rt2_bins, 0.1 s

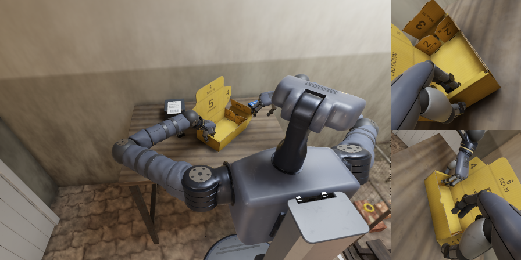R 511 -149 166, 20 13 -97, 6 99 15, 56, tips 15 11 124, 24 82 125, 6 83 125, -10 41 66, -22 39 59. L 512 112 46, 0 0 -100, -60 80 0, 7, tips 15 -32 124, 24 -54 126, 7 -54 125, -10 -40 65, -21 -39 59. Base. Camera -278 274 873, 72 -9 -69, -16 -99 -4

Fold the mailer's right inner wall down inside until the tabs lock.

0 128 128 128 128 128 128 105 128 128 128 128 128 128 128 128 128 128 128 128 128 128 128 128 128 128 128 128 128 255 130 122 125 127 131 126 127 130 127 128 128 127 128 128 128 128 128 128
